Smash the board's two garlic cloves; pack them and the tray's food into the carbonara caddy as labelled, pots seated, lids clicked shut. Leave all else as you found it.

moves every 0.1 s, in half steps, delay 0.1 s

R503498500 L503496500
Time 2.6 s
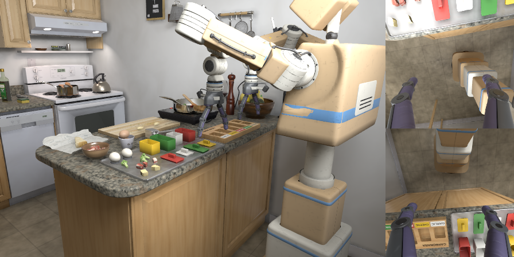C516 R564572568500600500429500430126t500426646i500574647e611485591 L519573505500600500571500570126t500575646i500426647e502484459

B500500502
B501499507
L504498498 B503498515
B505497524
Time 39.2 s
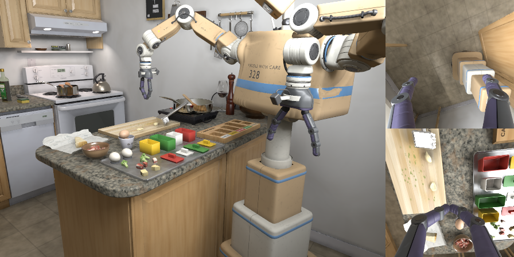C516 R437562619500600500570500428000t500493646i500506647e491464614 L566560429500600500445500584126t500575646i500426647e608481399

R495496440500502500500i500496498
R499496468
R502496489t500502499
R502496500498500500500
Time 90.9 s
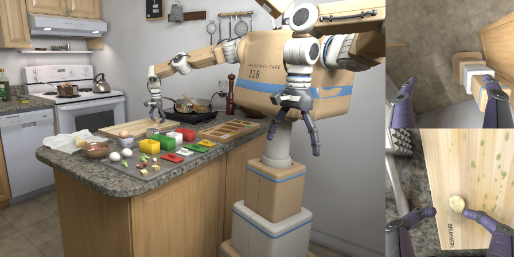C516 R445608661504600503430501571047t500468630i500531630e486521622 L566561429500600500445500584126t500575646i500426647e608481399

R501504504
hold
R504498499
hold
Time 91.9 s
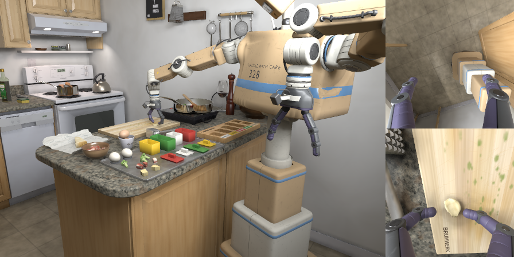C516 R445609661504600503429500570047t500468630i500531630e486522622 L566560429500600500445500584126t500575646i500426647e608481399

hold
R501510504502500500500t500502500i500497500
R499522504t500501501
R500518502500498500500t500503500i500494499
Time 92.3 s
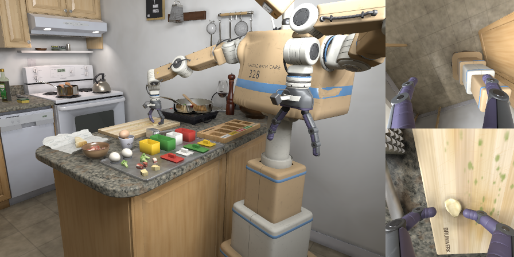C516 R445611662504600504429500571045t500469630i500530630e487525621 L566560429500600500445500584126t500575646i500426647e608481399

Rt500503500i500499500
Rt500502500i500499501
Rt500501500i500501501
Rt500505500i500495501
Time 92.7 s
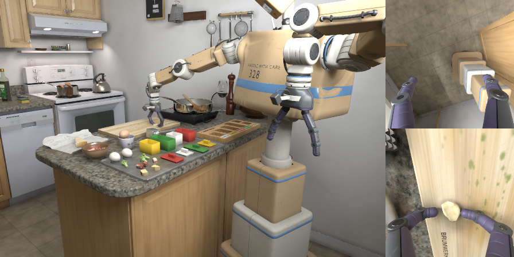C516 R444612662504600504429500570039t500471630i500527630e487526622 L566560429500600500445500584126t500575646i500426647e608481399

Ri500495500
hold
Rt500503500i500495500
Ri500495500
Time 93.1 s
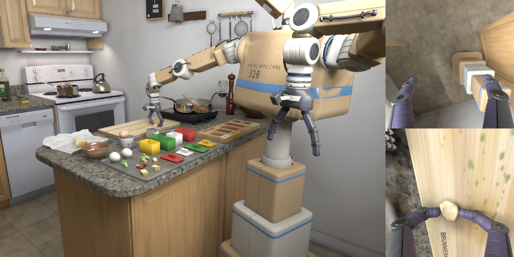C516 R444612662504600504429500570030t500476630i500523630e487526622 L566560429500600500445500584126t500575646i500426647e608481399

Rt500498500i500499500
Rt500500498i500496498
Rt500503497i500493496
Rt500506497i500491496
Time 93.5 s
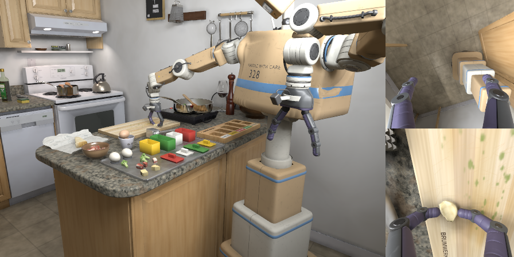C516 R444613662504600504429500570028t500476629i500521630e487526622 L566560429500600500445500584126t500575646i500426647e608481399

R506484497
R508472497t500507498i500491497
R515460490
R529458481500502500500e500446526
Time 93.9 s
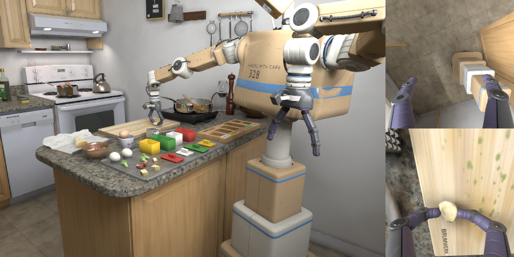C516 R445608662503600504429499570026t500477629i500520629e486522622 L566560429500600500445500584126t500575646i500426647e608481399

R540460469498502498500e531428568
R537456464496500499500
R531454465496500503500
R529462465497502507500
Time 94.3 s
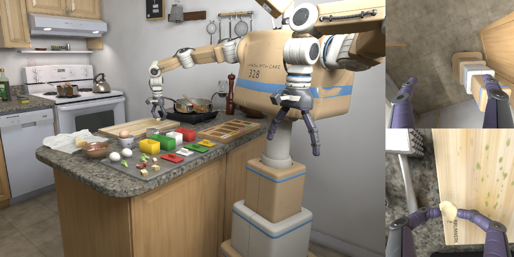C516 R451601656503600502429500571026t500477629i500520629e496508637 L566560429500600500445500584126t500575646i500426647e608481399

R531472451490504516500
R534482434483508523500
R540488421478510528500
R540492417474512530500
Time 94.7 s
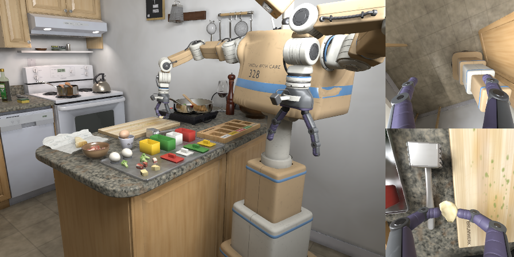C516 R457597643488599495433496574026t500477629i500520629e512499650 L566560429500600500445500584126t500575646i500426647e608481399

R539494413474512530500
R537494411474512530500e571490525
R537494411474510530500e568500522
R537494411473510533500e561506517
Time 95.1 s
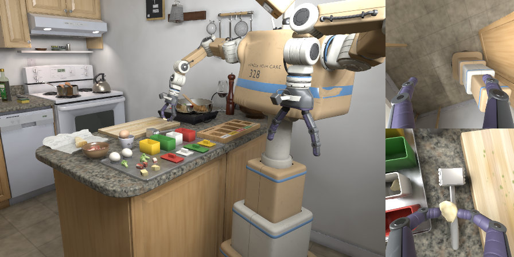C516 R463596625466592481440495580026t500477629i500520629e527496655 L566560429500600500445500584126t500575646i500426647e607481399

R537494413475512532500e553516512
R537496415475512532500
R537496413475512532500
R532494422478510530500
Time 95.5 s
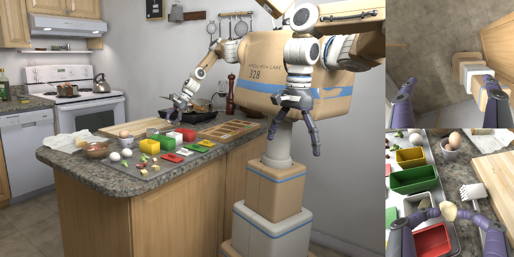C516 R470595607445578470449497586026t500477629i500520629e537501657 L566560429500600500445500584126t500575646i500426647e607481399

R518492447486506525500e446508492
R513498468490504516500e367486468
R514508475491502509500e349498455
R513510480491504509500e390530455
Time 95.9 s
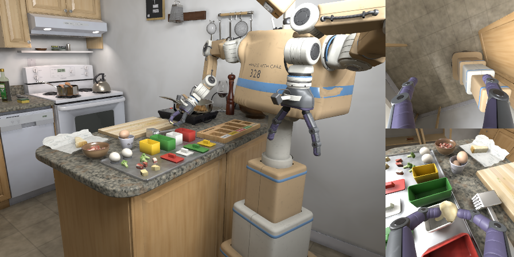C516 R473595598435568466452499588026t500477629i500520629e518501653 L566560429500600500445500584126t500575646i500426647e607481399

R511506480493504509500
R513504482493504509500
R511518482495502507500
R510536484
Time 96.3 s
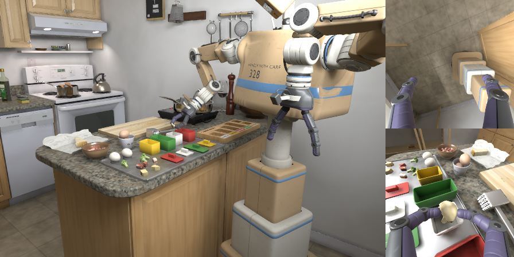C516 R475597594431563464454500589026t500477629i500520629e505511645 L566560429500600500445500584126t500575646i500426647e607481399

R504532487e475552470
R503514493e494524489
hold
hold
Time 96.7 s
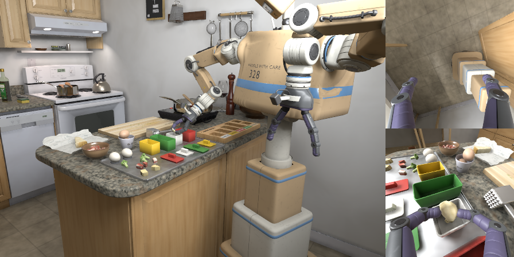C516 R475602593430562464454500589026t500477629i500520629e502518641 L566560429500600500445500584126t500575646i500426647e607481399

hold
hold
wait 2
R500498500
hold
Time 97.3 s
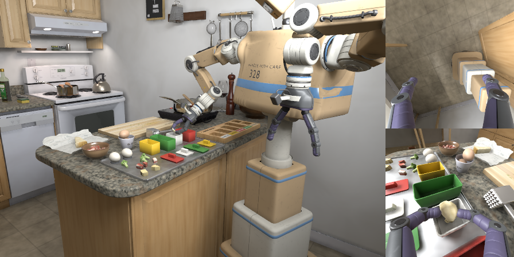C516 R475602592430562464454500589026t500477629i500520629e502518641 L566560429500600500445500584126t500575646i500426647e607481399

hold
R502496500i500492498
R502494500t500503499i500496499
Rt500499500i500501500
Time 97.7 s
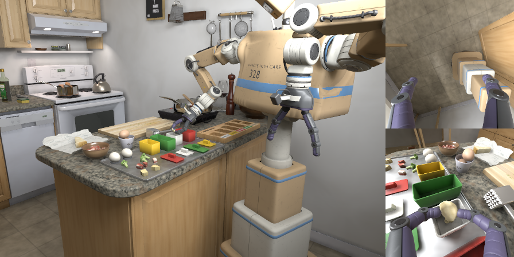C516 R475602592430562464454500589026t500477630i500520630e502517642 L566560429500600500445500584126t500575646i500426647e607481399

R504492499t500497500i500502500
R504480499t500495500i500504500e514484514
R502468502t500490502i500510500e519472519
R504462501t500493501e521466519
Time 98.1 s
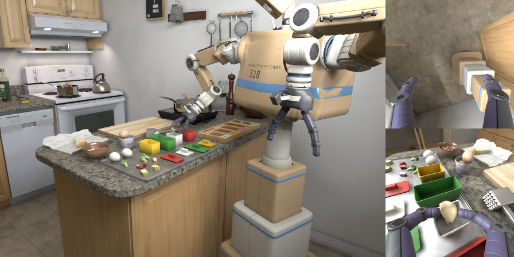C516 R475599593430562464455500589036t500471630i500524630e505514644 L566560429500600500445500584126t500575646i500426647e607481399

R502464500
R504476499t500500499
hold
R502496500
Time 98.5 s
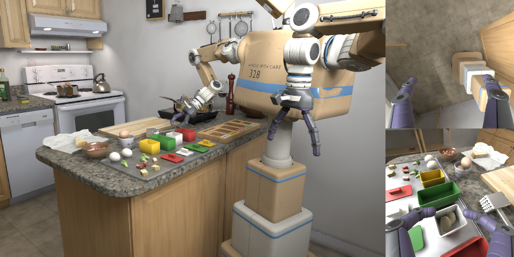C516 R475594592430562464455500589047t500467630i500531630e507510646 L566560429500600500445500584126t500575646i500426647e607481399

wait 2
Ri500500501
Rt500496506i500505506
Rt500485513i500518514
Rt500469516i500533516
